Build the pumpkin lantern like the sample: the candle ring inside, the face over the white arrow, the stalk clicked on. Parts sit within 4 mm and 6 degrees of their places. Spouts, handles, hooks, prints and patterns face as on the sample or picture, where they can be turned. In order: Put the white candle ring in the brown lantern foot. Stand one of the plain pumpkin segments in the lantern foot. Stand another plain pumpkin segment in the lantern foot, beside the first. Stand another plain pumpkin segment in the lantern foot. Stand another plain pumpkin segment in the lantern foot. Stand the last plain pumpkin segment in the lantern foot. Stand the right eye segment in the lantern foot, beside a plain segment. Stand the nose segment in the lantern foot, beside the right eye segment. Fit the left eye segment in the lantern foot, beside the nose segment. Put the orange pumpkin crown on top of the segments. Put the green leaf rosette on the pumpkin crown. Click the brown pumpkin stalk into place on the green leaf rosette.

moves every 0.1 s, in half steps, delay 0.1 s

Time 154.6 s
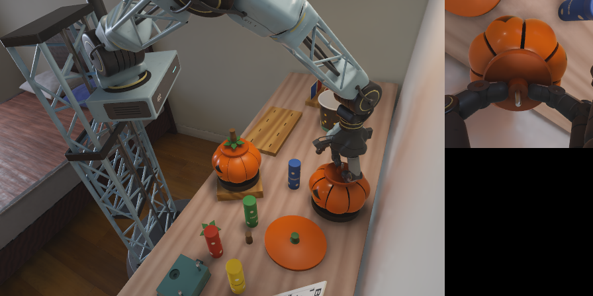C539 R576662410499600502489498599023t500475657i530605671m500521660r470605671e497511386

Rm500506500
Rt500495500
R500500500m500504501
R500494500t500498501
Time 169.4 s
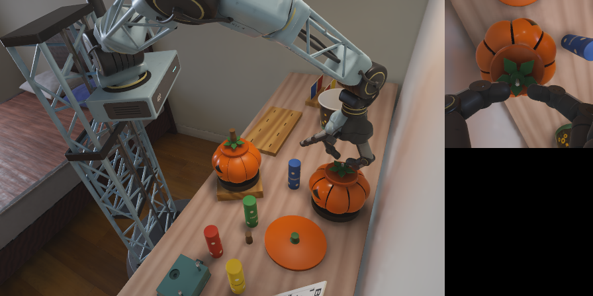C539 R576651410498600502440497580021t500477657i530625657m500521660r470621661e489511379

R491500496500498500500t500495501m500505500r500503497
R480500492t500492500m500508499
R449500481502494500500t500493500m500507500
R419500469502490498500r500503497
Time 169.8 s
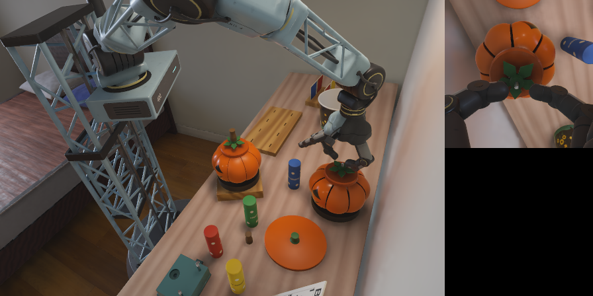C539 R574651409498600502440497580028t500473658i530625657m500525660r470623659e488511378

R394498458503488495500e417468461
R386498456503488497500e404468458
R381500455503488497500e401470461
R381502455502486498500e402470467
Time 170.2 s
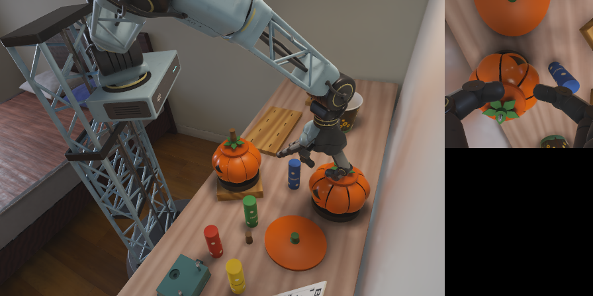C539 R553651401500600503433498575037t500469658i530625657m500529660r470622659e472504371

R381504455502486498500
R381508455503488497500
R383526453503488497500
R383548455502486498500e417512469
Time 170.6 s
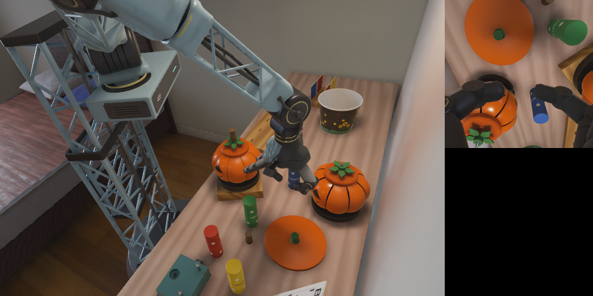C539 R528652392503600505426499568037t500469658i530625657m500529660r470622659e451497365

R388570458502488498500
R399582461502490498500
R428588471502492498500e476552465
R457590483e498564466
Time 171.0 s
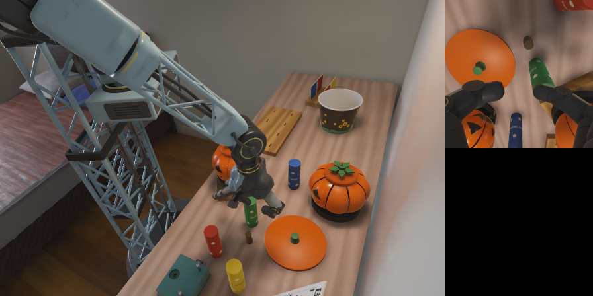C539 R507663383505600506421500561037t500469658i530625657m500529660r470622659e436502358

R482582492500498500500e519564473
R494570499e526556480
R500546502e520540487
R500524500
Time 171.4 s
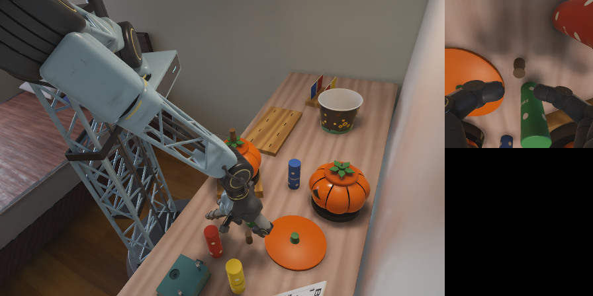C539 R498683380506600508419500558037t500469658i530625657m500529660r470622659e438515352

R500508498
R500502500
hold
hold
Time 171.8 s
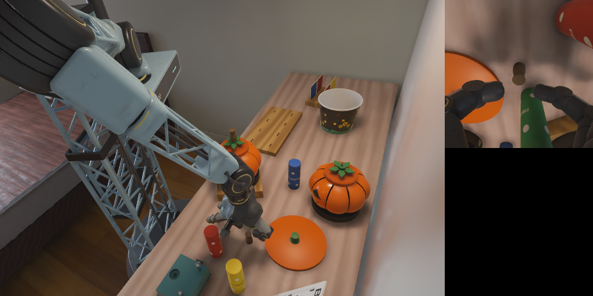C539 R498687380505600507419500558037t500469658i530625657m500529660r470622659e439518351

R498516500
R498532502
R500538502
R502534500
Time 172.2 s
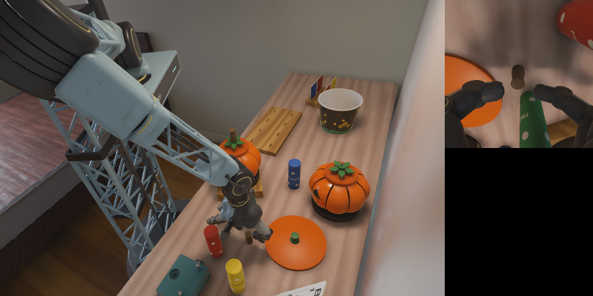C539 R498690380505600507419500558037t500469658i530625657m500529660r470622659e440521350

R500528500e504530491
R500520500e498524492
R500512500
R500508502
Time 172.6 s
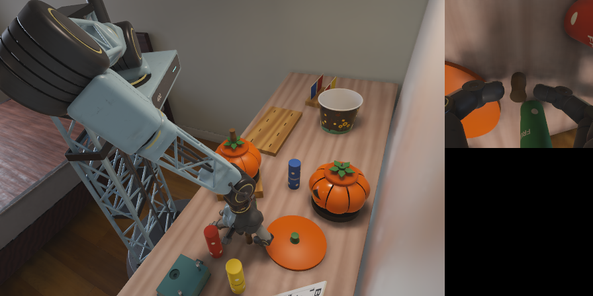C539 R498696380505600507419500558037t500469658i530625657m500529660r470622659e441527349

R500504500
hold
hold
hold
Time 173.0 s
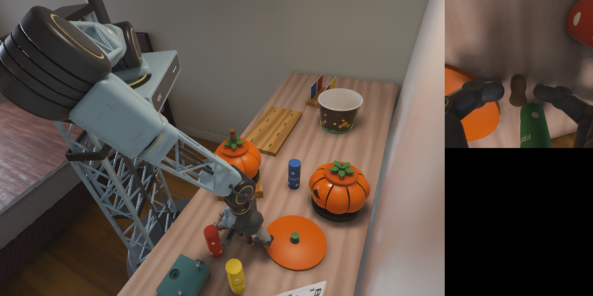C539 R498697380505600507419500559037t500469658i530625657m500529660r470622659e442528348

Rt500504500m500498500r500503498
Rt500508500m500495500
Rt500507500m500495500
Rt500504500m500495500
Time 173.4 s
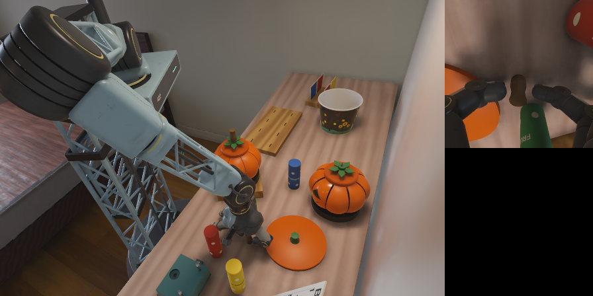C539 R498697380505600507419500558030t500473658i530625657m500527660r470624658e442528348

Rt500502500m500495500
Rm500495500
Rt500502500m500495500
Rt500503500m500495500
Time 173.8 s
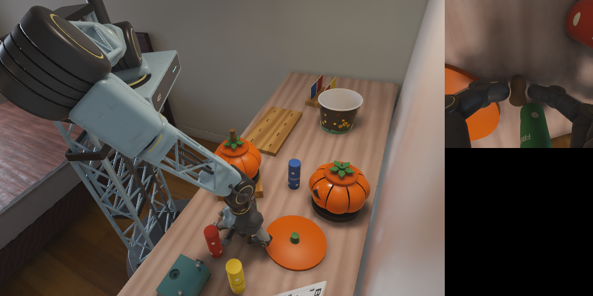C539 R498697380505600507419500558021t500476658i530625657m500521660r470625657e442528348

Rt500504500m500495500
Rt500504500m500495500
Rt500501498m500496498r500500501
Rt500506496i500497503m500488493r500494505
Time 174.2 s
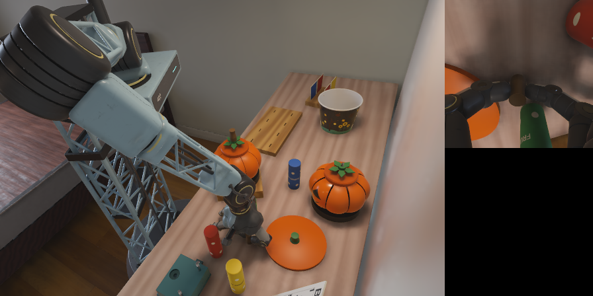C539 R498697380505600507419500558015t500478659i530625657m500517661r470625657e442528348

Rt500512492i500493506m500480487r500493506
Rt500514492i500491508m500478486r500490509
R500498500t500515492i500492506m500476486r500494505
R500492500i500492506r500495504
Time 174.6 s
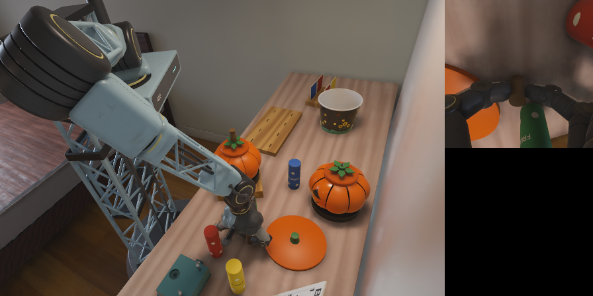C539 R498697380505600507419500558015t500478658i530618663m500517660r470614666e442528348

R500484502i500493505r500495503
R500474502i500497502m500476485
R500470500
R500472500e491476506
